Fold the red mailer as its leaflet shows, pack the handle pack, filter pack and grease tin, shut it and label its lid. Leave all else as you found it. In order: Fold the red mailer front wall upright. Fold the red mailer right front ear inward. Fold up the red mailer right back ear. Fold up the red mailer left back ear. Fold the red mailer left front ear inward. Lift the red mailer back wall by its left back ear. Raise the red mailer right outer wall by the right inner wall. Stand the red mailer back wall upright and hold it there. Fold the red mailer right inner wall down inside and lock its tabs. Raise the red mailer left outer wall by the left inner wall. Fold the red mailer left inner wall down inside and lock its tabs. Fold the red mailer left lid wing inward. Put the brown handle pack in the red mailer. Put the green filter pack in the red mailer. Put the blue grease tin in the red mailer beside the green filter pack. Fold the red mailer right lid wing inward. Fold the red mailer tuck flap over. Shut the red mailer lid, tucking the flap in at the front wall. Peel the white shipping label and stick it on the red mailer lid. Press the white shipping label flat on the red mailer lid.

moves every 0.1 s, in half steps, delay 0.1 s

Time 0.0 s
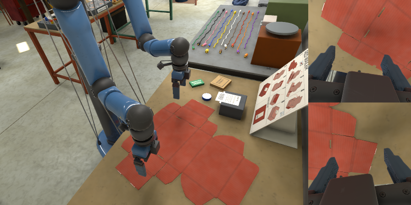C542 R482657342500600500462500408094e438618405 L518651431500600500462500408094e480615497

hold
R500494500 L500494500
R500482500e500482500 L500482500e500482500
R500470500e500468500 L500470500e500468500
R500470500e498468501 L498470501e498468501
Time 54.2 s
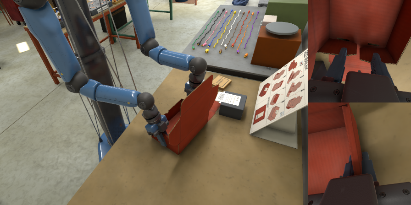C542 R498687381531591472433500425012e405619421 L536672428498600501425498566050e484617486

R497530499
R497534499
R498536501
R498538501
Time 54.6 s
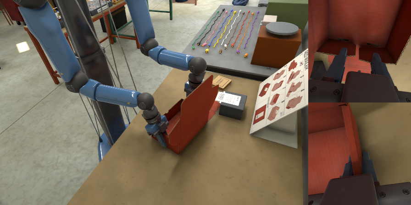C542 R498687381532590471433500425013e405619421 L536672428498600501425498566050e484617486

R498538501
hold
hold
hold
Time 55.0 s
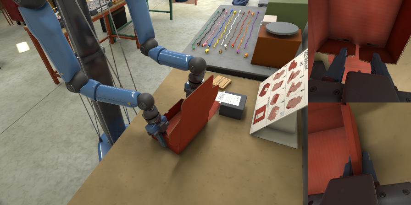C542 R498687381531591472433500426013e405619420 L536672428498600501425498566050e484617486

hold
hold
hold
hold
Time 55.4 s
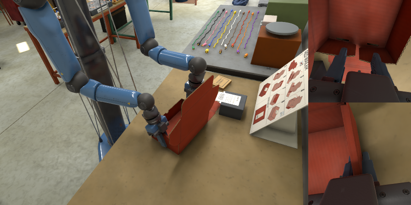C542 R498687381531591472433500426013e405619420 L536672428498600501425498566050e484617486

hold
hold
R500538500
R500540500
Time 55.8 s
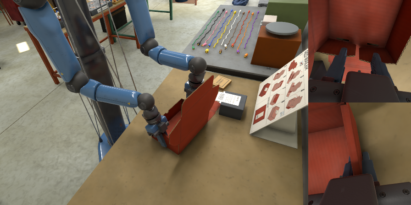C542 R498688381531591472433500426014e405619420 L536672428498600501425498566050e484617486

hold
hold
R499518498 L508486503500496500504
R499502498500498500517 L510470508499492498500
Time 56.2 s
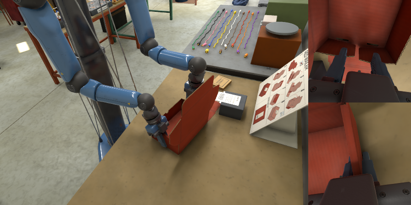C542 R498688382531591472433500426014e405619420 L536672428498600501425498566050e484617486

R500496500 L512468512497486497500
R502494499497500499500 L510474517497482499496
R496494495482500504500 L510482522500474500500
R492498493467498508500 L510492522501468502500
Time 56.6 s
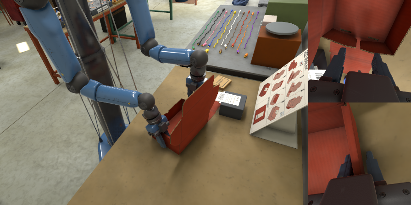C542 R498687381530590470434498425031e404619421 L539666432499600500417500556054e483618489

R493504494467498508500 L514502522501466502500
R495512494472498506500 L516504521501468502500
R494522496482498504500 L515506519499468503500
R495528498494500501500 L515506519499466503500
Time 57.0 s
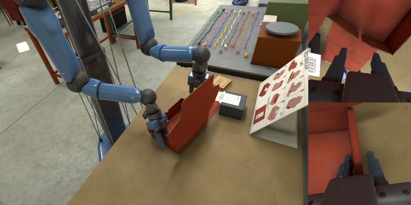C542 R497686380526584452436478426031e405619422 L541665437498600499406499534051e484617490

R496524500509504496500 L515510518501466502500
R499516503523506492500 L514514516501468502500
R503508501527504488500 L513514514501468502500
R506500499527502488469 L512516512501466502500
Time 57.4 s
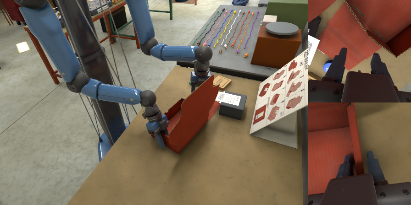C542 R497687381527589463435489425031e405619421 L544667441497600499400497509051e484618491

R504498500516502491500 L509518511501466502500
R503498501 L509518509500468500500
R498500501 L509520509500468500500
R495500498 L507524510499466503500
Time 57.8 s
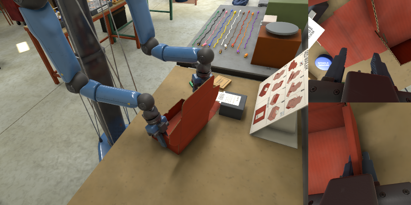C542 R498687381531591472434500425013e404619421 L546671443496600498402496483051e484618492

R486500489500500500500 L509526509499466503500
R476502480 L509526509501468502500
R464502474 L508524507500468500500
R456500470 L508524507500466500500
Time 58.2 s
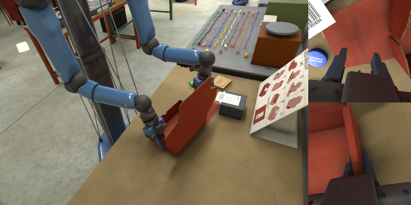C542 R494687378531591472434500425013e402619421 L548677445495600497409494458051e485618492

R461502472 L506526508499466503500
R471504480 L506526508499468503500
R484508490 L508524507501468502500
R496512495 L510524507501468502500
